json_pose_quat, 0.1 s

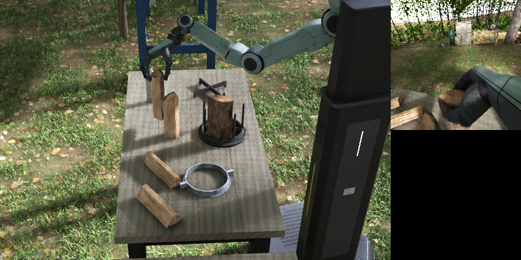R 425 608 256, -63 16 -76, 24 97 0, 47, tips 19 24 148, 27 88 150, 5 90 150, -16 85 145. Base. Camera -1510 975 1412, 78 -21 -59, -26 -96 0
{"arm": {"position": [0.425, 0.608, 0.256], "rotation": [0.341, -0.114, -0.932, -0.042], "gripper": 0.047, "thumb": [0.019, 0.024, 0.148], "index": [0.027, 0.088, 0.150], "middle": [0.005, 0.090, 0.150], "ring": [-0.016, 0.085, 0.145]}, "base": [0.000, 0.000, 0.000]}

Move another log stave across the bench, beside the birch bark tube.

{"arm": {"position": [0.467, 0.573, 0.252], "rotation": [0.341, -0.127, -0.930, -0.046], "gripper": 0.032, "thumb": [0.021, 0.053, 0.141], "index": [0.026, 0.072, 0.147], "middle": [0.006, 0.079, 0.147], "ring": [-0.016, 0.081, 0.144]}}
